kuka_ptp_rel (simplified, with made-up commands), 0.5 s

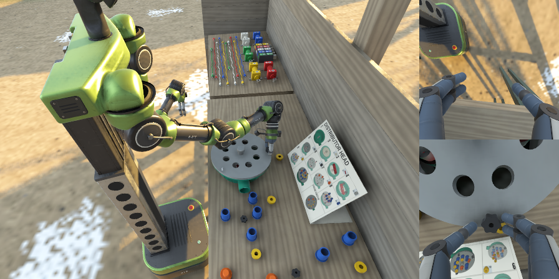R joints -24 45 42 -30 -114 -51, 640 -31 944, 1 0 -100, 36 93 0, 42, tips 0 -29 144, 12 30 146, -12 30 146. L joints 50 -18 124 -18 -71 -153, 264 490 927, 0 0 -100, 22 98 0, 79, tips 0 49 145, 12 -47 147, -12 -48 147. Torso joints 716. Base. Camera 178 -749 1888, 13 68 -72, 96 -26 -7

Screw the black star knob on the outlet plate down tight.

R: PTP_REL {A1 -1.68, A2 -8.79, A3 15.85, A4 -8.51, A5 14.45, A6 -33.03}
R: GRIP(46.6)
R: SET_thumb({thumb_x 0.0, thumb_y -1.2, thumb_z 0.8})
R: SET_index({index_x 0.0, index_y -2.0, index_z 0.0})
R: SET_middle({middle_x 0.0, middle_y -2.2, middle_z 0.1})
L: GRIP(79.8)
